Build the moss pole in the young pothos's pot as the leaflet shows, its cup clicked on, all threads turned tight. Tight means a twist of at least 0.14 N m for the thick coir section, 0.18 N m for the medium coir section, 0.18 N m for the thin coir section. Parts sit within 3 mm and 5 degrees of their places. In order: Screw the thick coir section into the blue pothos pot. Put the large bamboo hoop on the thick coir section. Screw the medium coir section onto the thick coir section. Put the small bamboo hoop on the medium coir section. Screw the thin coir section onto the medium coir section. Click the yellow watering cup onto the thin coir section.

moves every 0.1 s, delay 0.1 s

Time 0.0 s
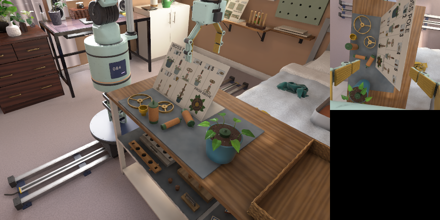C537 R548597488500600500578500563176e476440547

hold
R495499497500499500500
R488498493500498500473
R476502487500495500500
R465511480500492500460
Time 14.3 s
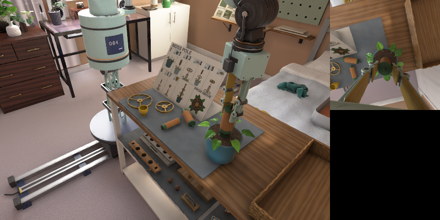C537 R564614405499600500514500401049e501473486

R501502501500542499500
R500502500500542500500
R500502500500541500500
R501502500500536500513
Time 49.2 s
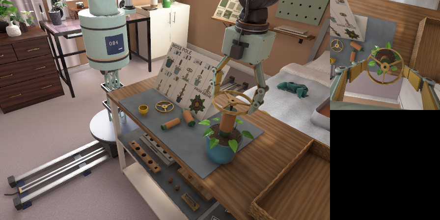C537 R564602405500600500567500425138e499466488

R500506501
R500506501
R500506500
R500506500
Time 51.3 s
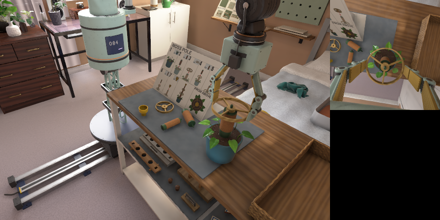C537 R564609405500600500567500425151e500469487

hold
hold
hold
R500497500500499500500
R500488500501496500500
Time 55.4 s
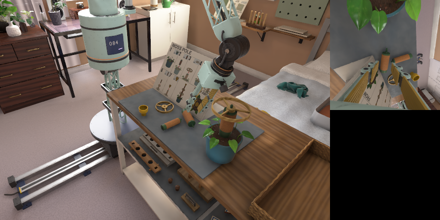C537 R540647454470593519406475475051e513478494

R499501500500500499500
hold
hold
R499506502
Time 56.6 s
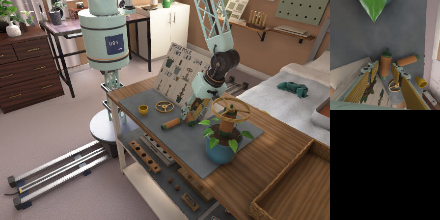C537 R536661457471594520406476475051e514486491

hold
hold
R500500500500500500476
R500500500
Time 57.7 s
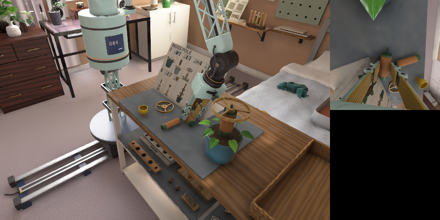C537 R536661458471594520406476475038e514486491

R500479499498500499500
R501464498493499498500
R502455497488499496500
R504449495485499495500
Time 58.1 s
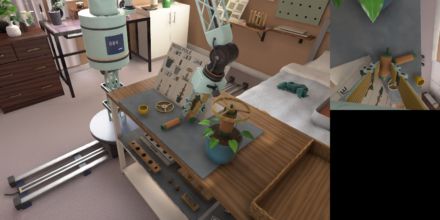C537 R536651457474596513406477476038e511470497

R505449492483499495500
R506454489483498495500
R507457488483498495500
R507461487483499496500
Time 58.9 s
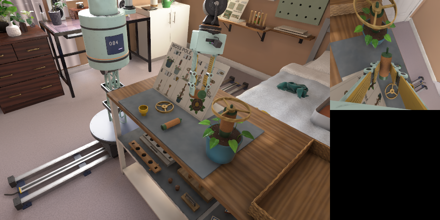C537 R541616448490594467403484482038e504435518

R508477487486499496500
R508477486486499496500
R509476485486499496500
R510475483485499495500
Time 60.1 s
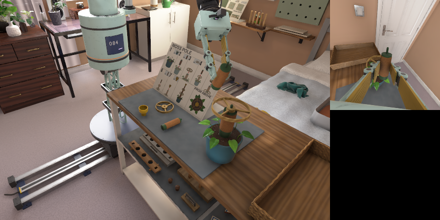C537 R556582423511553416401496484038e507432525

R521500464480499494500
R516516472482499494500
R508527486486498496500
R501525496490498497500
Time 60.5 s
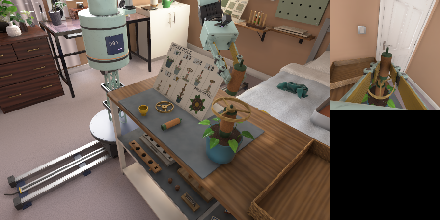C537 R563584410516533407401499483038e516450517

R499519499
R499511499
hold
hold
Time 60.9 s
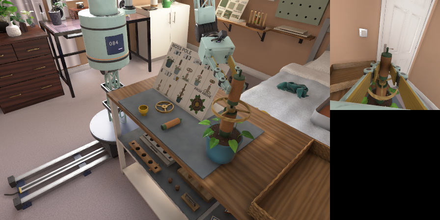C537 R563590410518526405402500482038e519457514

hold
R500503500
R500505500
R500506500
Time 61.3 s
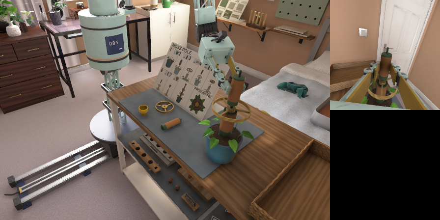C537 R563591410517526405402500482038e519458514

R500504500
R500503500
R500503500
R500502500
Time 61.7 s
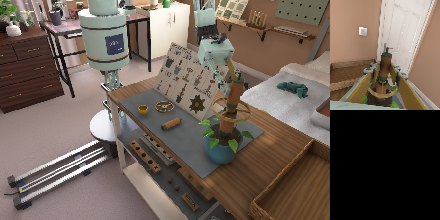C537 R563593410517526405402500482038e520459513

hold
hold
R500500500
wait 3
R500500500500500500517
hold
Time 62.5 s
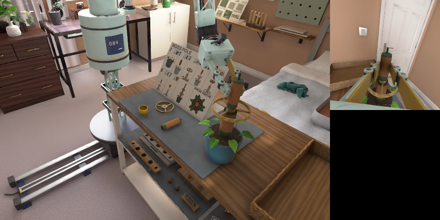C537 R563593410517526405402500482038e520459513

hold
hold
hold
hold
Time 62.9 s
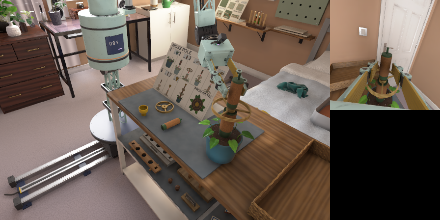C537 R563593410518526405402500482055e520459513

R500500500502500501500
R500500499507500502500
R500498498512500502500
R500497497516500503500
R500496498519500504500
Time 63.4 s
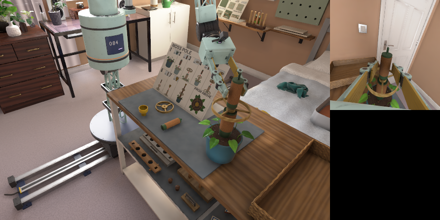C537 R563593409516536408402500482056e515451515

R500495498521500504500
R499495498521500503500
R500495498520500503500
R500495498519499503500
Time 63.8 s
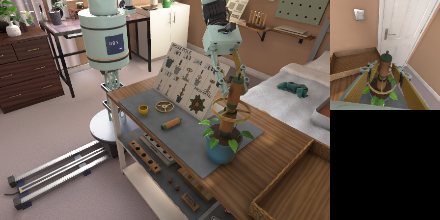C537 R563591408513560421401499483056e506439516

R501495499516499502500
R500497498513499502500
R500499498511500502500
R500498499510500501500
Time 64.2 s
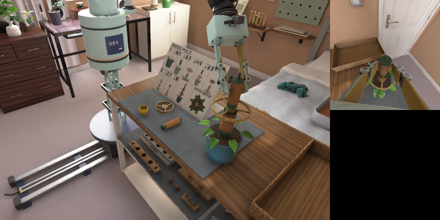C537 R563590407511575435402499482056e500435514

R500498499509499501500
R499498499509499501500
R499498498509500502500
R501498499509500502500
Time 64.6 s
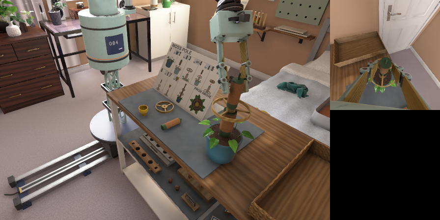C537 R563589407510583445402500482055e498434512

R501499500510500502500
R500499499511500501500
R499498498512500502500
R499497498514499502500
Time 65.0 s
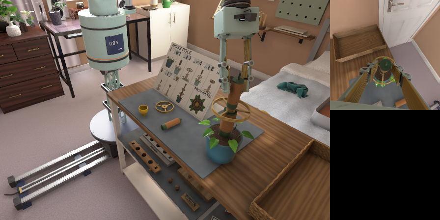C537 R564588406507590457401499483056e496437508

R501497499517499502500
R500496498519500503500
R500497498519500503500
R501497498519500503500
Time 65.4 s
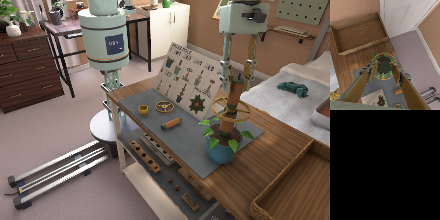C537 R564586405503598479402499482056e495446499

R500497498516500502500
R499499498512500502500
R498500500
R499500500502500500500
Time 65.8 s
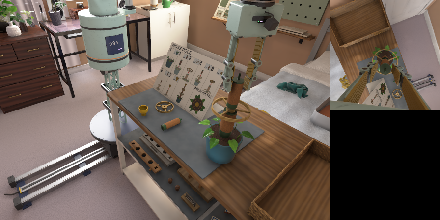C537 R564584405500600499402500482056e496457492

hold
hold
hold
hold
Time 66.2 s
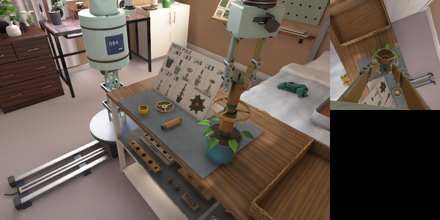C537 R564584405500600500402500482056e496457491

R499500501500500500496
R499500501500500500475
R500500501
hold
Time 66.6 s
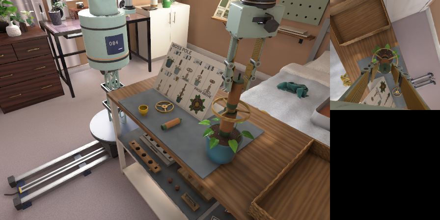C537 R564584405500600500402500482039e496457492

hold
R500500500500503500500
R500501500500517500500
R500501500500532500500
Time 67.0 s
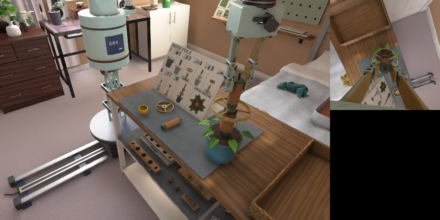C537 R564584405500600500401500486038e496457492

R500501500500540500500
R500501500500541500500
R500501500500541500500
R499501500500541500500
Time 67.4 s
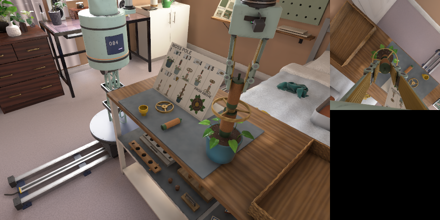C537 R564584405500600500410500543038e496457492

R499501500501541500500
R499501500501541500500
R499501500500541500500
R499501501500541501500
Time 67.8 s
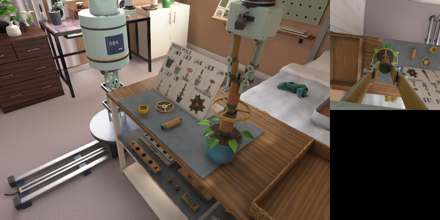C537 R564584405501600500451500587038e496457492

R499501501500540501500
R500501500501540501500
R499501500501541500500
R499501500501541500500
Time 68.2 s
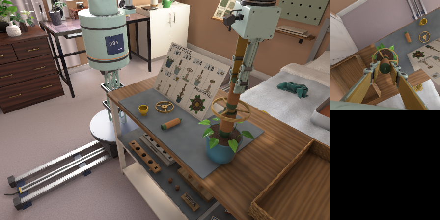C537 R564585405500600500509500600038e496457492

R499501501500541500500
R499501501501541500500
R499501501501541500500
R499501501501541500500
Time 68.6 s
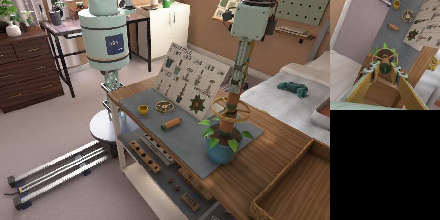C537 R564585405500600499565500576038e496457492

R500501501501541500500
R500501501501540500500
R500501501501540500500
R500501501501541500500
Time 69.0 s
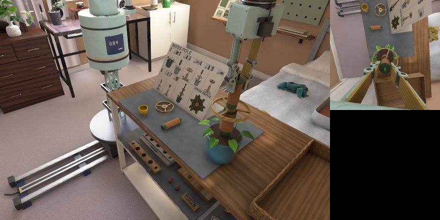C537 R564585405500600499597500526038e496457492

R500501501500541500500
R500501501500541500500
R500501501500541500500
R500501501501541500500
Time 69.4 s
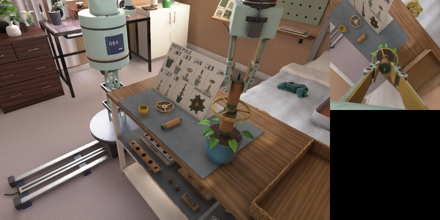C537 R564585405500600499594500465038e496457492

R500501501501541500500
R500501502500541500500
R500501502500541500500
R500501501500541500500
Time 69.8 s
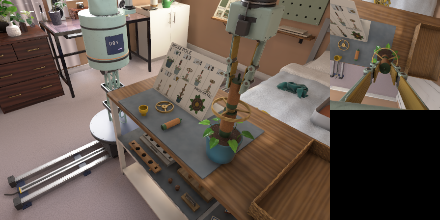C537 R564585405500600500557500418038e496457492

R500501501500540500500
R501501501500540500500
R501501501500541500500
R501501501500541500500
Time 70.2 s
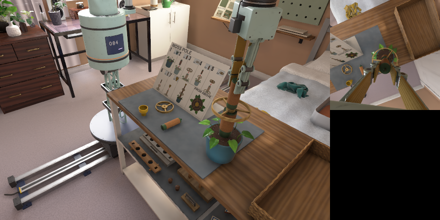C537 R564585405500600500500500400038e496458492

R500501501500541500500
R500501501500541500513
R500501500500530500500
R501501500500514500500
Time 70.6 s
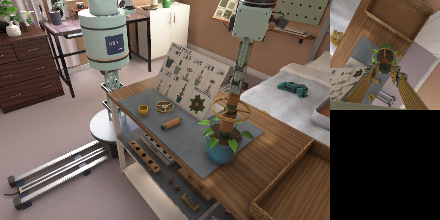C537 R564585405500600500443500418042e496458491

R501500500
hold
R500499500500488500500
R500499500500472500500
